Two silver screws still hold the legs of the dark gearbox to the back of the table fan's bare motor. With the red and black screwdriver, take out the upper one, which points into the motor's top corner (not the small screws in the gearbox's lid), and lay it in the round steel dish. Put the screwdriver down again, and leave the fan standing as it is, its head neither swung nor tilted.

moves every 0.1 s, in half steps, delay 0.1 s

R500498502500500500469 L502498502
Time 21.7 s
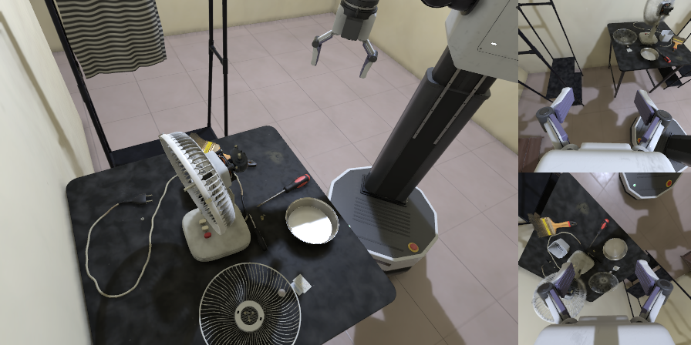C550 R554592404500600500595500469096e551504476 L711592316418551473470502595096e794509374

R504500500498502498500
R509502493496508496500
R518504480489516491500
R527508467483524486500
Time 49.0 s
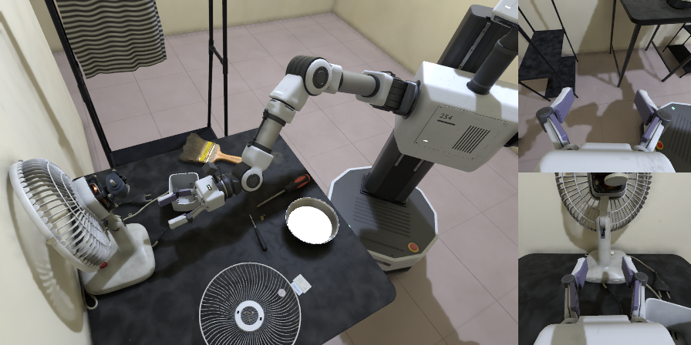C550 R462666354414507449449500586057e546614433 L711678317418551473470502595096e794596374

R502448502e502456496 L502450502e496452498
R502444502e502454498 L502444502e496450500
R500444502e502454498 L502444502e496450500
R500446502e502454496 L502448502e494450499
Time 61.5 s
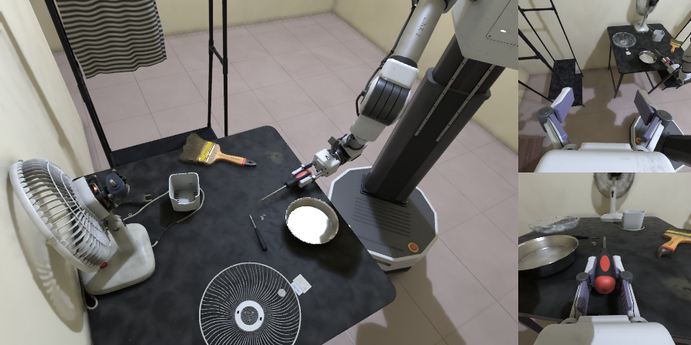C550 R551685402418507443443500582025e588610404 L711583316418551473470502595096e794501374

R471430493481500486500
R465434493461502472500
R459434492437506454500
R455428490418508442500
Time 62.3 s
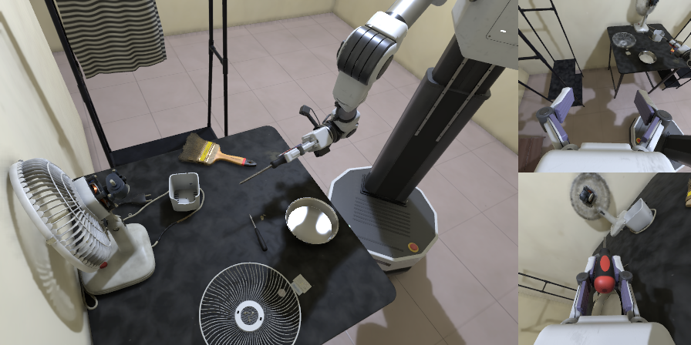C550 R535657398419511442477584548025e565582402 L711583316418551473470502595096e794501374

R451436489407512431500
R451440489409512430500
R451442489409512430500
R451444489407512431500
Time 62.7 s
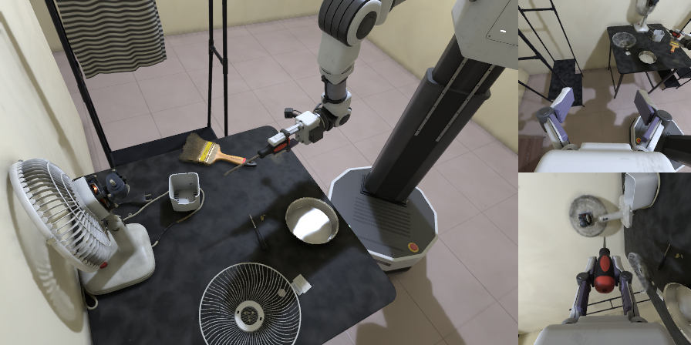C550 R525645395419512442525596486025e552565411 L711583316418551473470502595096e794501374

R451448489407514431500
R451450489409514430500
R451452489409514428500
R451454489407514429500
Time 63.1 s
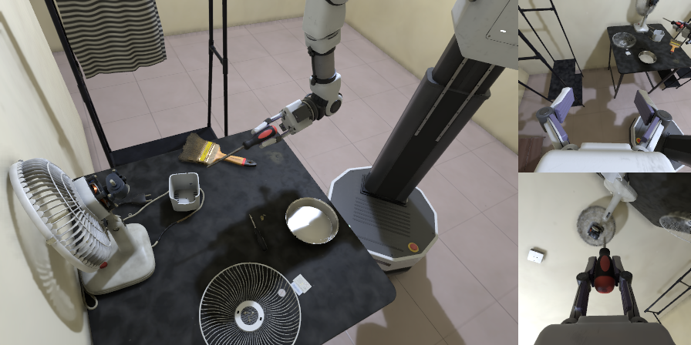C550 R515635392420514442557546432025e543552424 L711583316418551473470502595096e794501374

R451458489409516430500
R449460487409516430500
R449462487409516430500
R449464487409516428500
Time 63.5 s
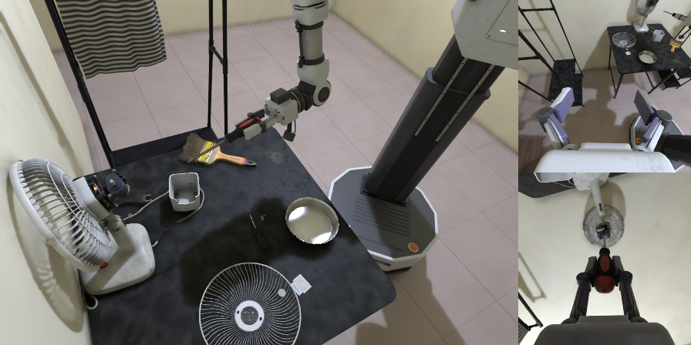C550 R504627389421515441552467421025e537543438 L711583316418551473470502595096e794501374

R449466487411518428500
R449468487409518428500
R449472487409518428500
R447476487409520428500
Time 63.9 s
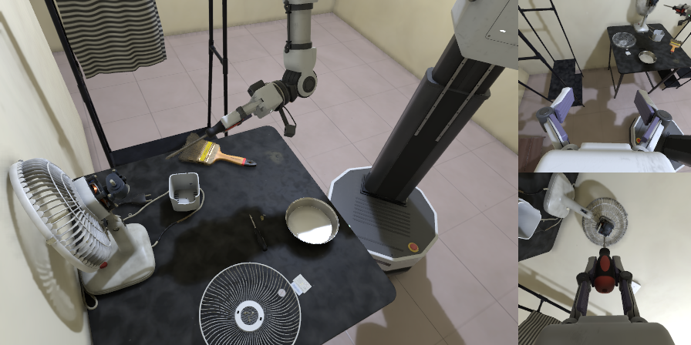C550 R493621386421517441512410459025e534539449 L711583316418551473470502595096e794501374

R448478485411520428500
R448480485411520428500
R447482487411522428500
R447484487413522428500
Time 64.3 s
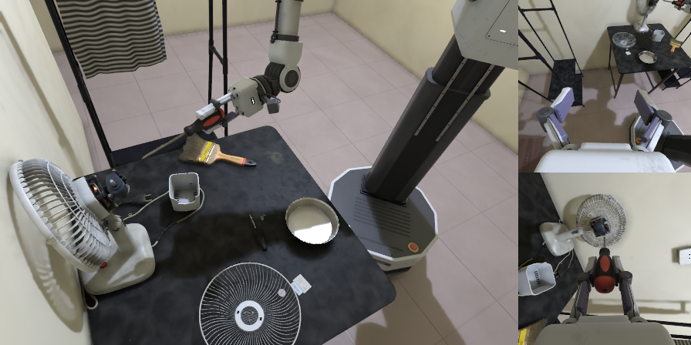C550 R482617383422519440462410521025e534537452 L711583316418551473470502595096e794501374

R452488487419520435500
R461492488430518444500
R469494491446516457500
R479494494463510469500
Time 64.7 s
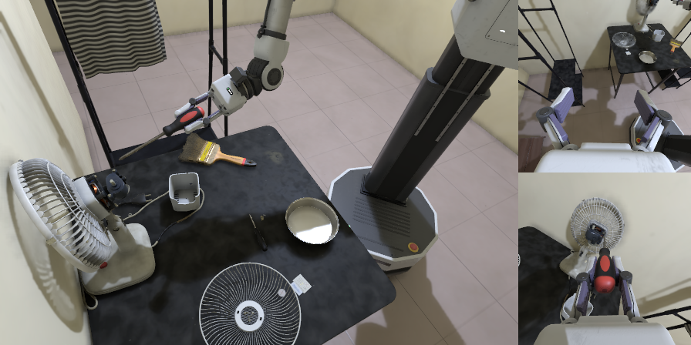C550 R472615380423521440438456565025e534537450 L711583316418551473470502595096e794501374

R492494499480506484500
R500496502491502493500
hold
hold
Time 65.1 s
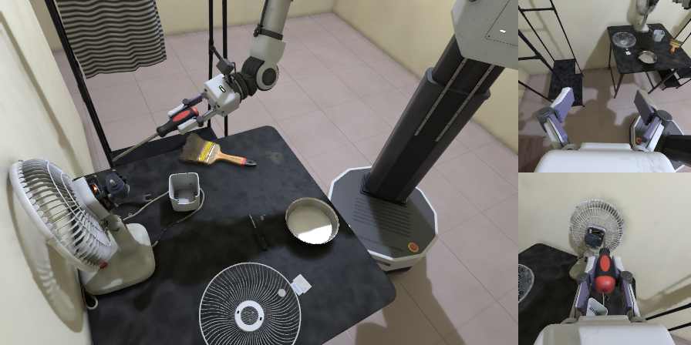C550 R470615379423521440436473572025e534538449 L711583316418551473470502595096e794501374

hold
hold
R502496502
hold
R504494502
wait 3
R496500496500500502500
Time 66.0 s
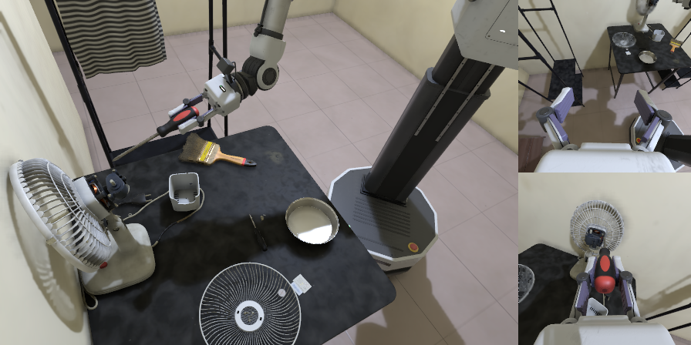C550 R470615379423521440436472572025e534537449 L711583316418551473470502595096e794501374

R491504489
R484510481502500502500
R484512477
R486510481
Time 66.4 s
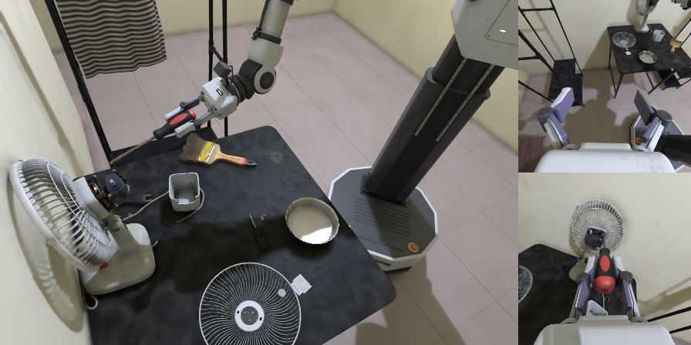C550 R468616377423521440436471572025e535539445 L711583317418551473470502595096e794501374

R493504487
R498500496
hold
hold
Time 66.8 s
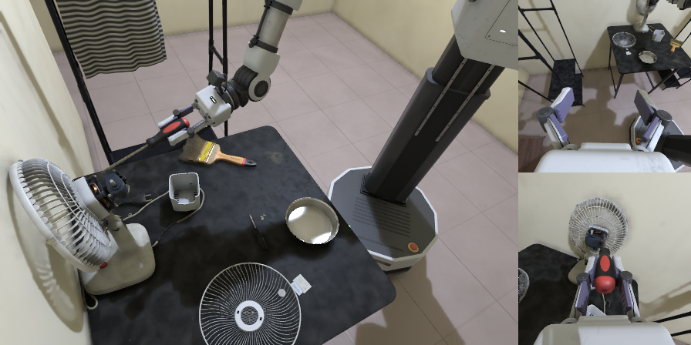C550 R465618373423521440436471571025e537541439 L711583316418551473470502595096e794501374

hold
hold
R500498500
R498498496
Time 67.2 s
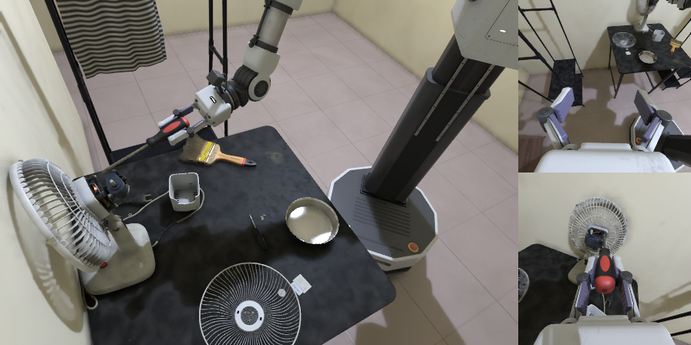C550 R465618374423521440436471572025e537541439 L711583316418551473470502595096e794501374

R496498496
R496498496
R496500498
R496500498
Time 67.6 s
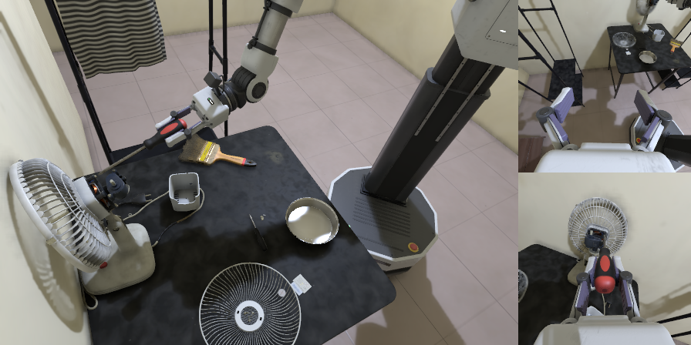C550 R464619372423521440436471571025e537542438 L711583316418551473470502595096e794501374

R498500498
R498500498
R498500498
R502496502
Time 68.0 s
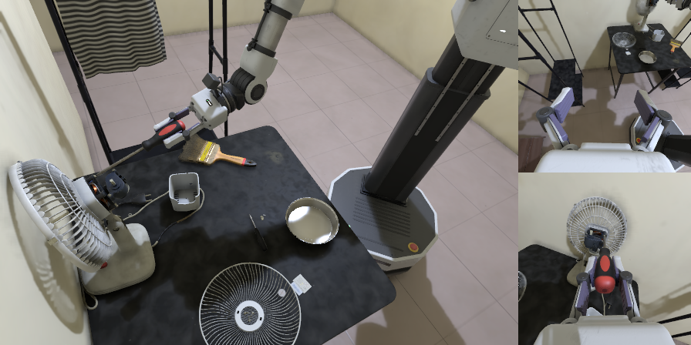C550 R463619372423521440437471572025e538543436 L711583317418551473470502595096e794501374

hold
hold
hold
hold
